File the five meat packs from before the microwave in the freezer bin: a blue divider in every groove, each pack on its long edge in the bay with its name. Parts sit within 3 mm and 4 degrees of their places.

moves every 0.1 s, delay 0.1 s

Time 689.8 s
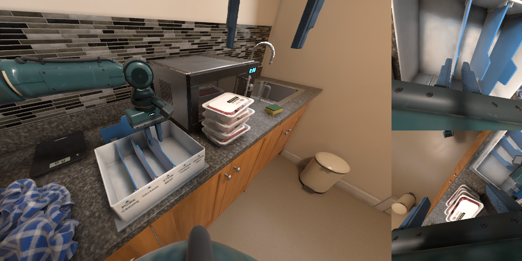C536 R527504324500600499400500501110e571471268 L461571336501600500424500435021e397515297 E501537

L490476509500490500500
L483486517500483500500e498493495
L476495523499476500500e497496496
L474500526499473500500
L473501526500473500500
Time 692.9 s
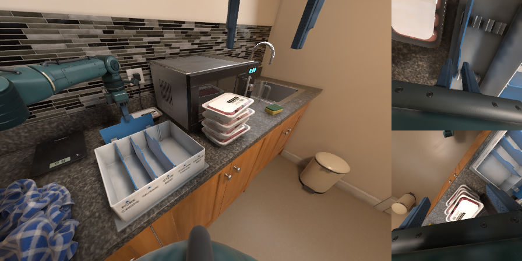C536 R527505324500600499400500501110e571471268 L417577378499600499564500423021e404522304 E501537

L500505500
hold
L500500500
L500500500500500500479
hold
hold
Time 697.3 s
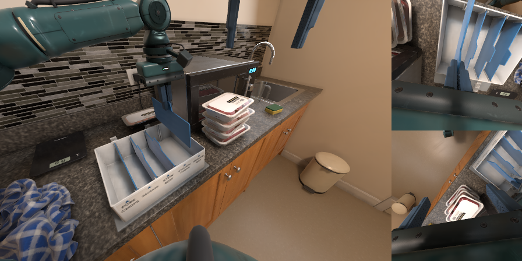C536 R527504324500600499400500501110e570471268 L473545346500600501424500436003e413505302 E501537

L498504502497500498500
L497508503495499496500
L497511503494499496500
L497512503496500497500
L498512502498500498500
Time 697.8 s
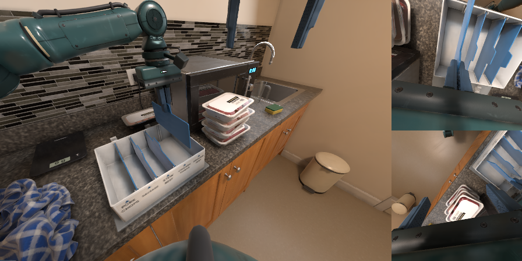C536 R527504324500600499400500501110e570471268 L472549347504600494424500435003e412508303 E501537

L498511502
L498510503
L498509502501500501500e499500500
L499510501502500502500
L500512500504500503500
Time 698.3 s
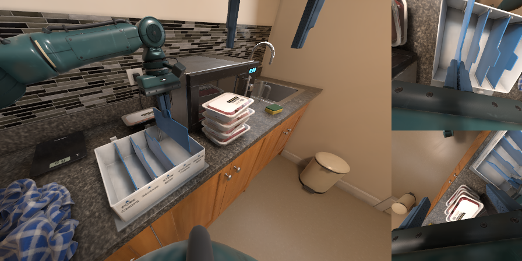C536 R527504324500600499400500501110e570471268 L471555348506600493424500435003e411511304 E501537

L501515499505500504500
L501519498505499504500
L501523498504499504500
L500529499
L500532499501500502500e499509503
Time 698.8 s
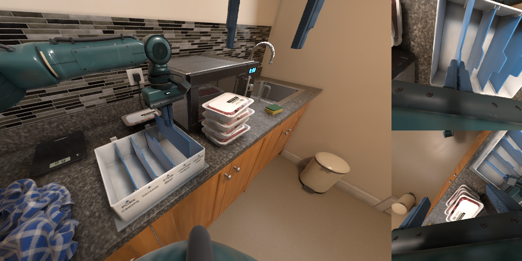C536 R527505324500600499400500501110e570471268 L472563346501600499424500435003e410513304 E501537

L500529500e499508502
L500523500e499507502
L499515500
L499509500
hold
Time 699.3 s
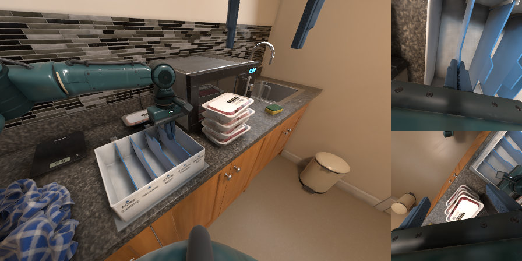C536 R527505324500600499400500501110e571471268 L472576346499600500424500435003e409517305 E501537

hold
hold
L499500500500500500518
hold
hold
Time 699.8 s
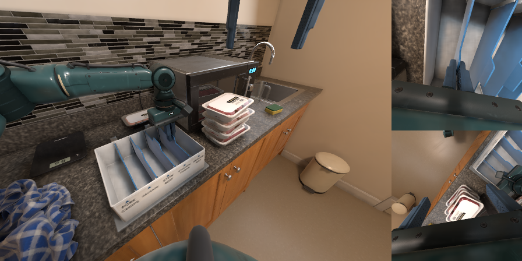C536 R527505324500600499400500502110e571471268 L472577346500600500424500435014e409518305 E501537

hold
hold
hold
L500497499
L500492499
L500483500
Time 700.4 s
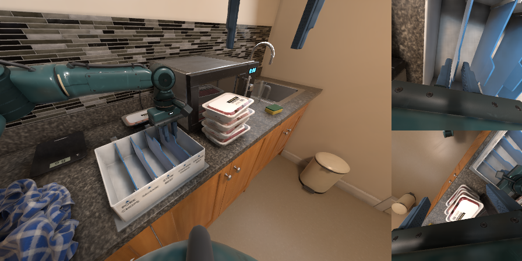C536 R527505324500600499400500502110e571471268 L472577346499600500424499435021e409518305 E501537

L500473500
L498469498500497500500
L494471496500492500500
L488478492500486500504e490486489
L482487488500479500500
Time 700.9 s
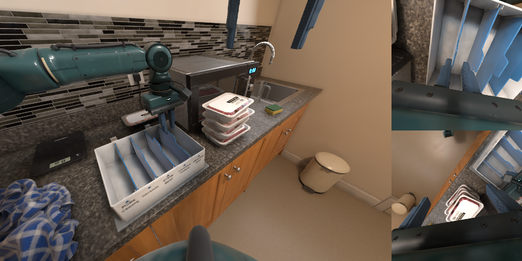C536 R527505324500600499400500502110e571471268 L471564345499600500428500431021e409513303 E501537

L478492486500474500504
L477494486500472500500
L477494485499472500503
L477495485499472500500e479494482
L477495485499472500504e480494481
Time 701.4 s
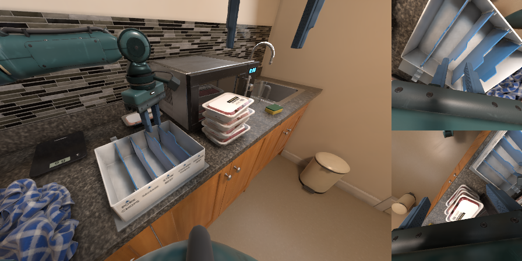C536 R527504324500600499400500501110e571471268 L460559338500600500465500406032e398509295 E501537

L477495485500472500500e480496481
L477495485500472500503e480498481
L476495485499471500500
L476495485499471500504
L477494485500472500500
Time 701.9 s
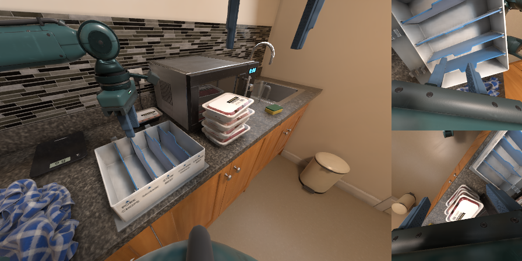C536 R527505324500600499400500501110e571471268 L447556329500600500522500402042e386508283 E501537

L477494484500472500503
L477495485499472500500e484501478
L477495485499472500504
L477495485500472500500
L476495485500472501503
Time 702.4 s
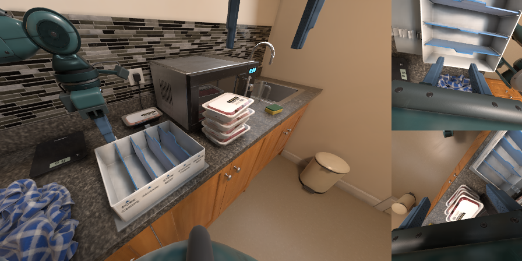C536 R527505324500600499400500502110e571471268 L436553321500600500564500423050e378509274 E501537

L476494485499472500500
L477494485499472500503
L477495485500472500500
L477495485500472500504e489509479
L478495486500473500500
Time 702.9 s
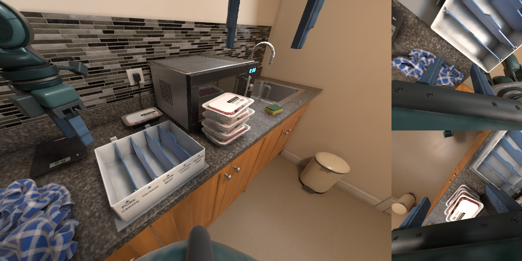C536 R527505324500600499400500501110e571471268 L423550313500600500594500465056e371514262 E501537

L482496488500478500500
L488498492499485500500
L493499496499492500500
hold
hold
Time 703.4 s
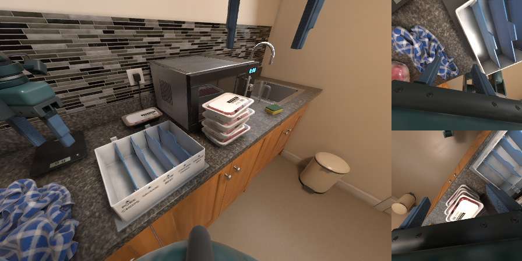C536 R527505324500600499400500501110e571471268 L415549308500600500600500498060e367519255 E501537

hold
hold
R501500501500502500500
R503501502501504500500
R504502504502507500500e504502501
R506503505503509499500e506503501
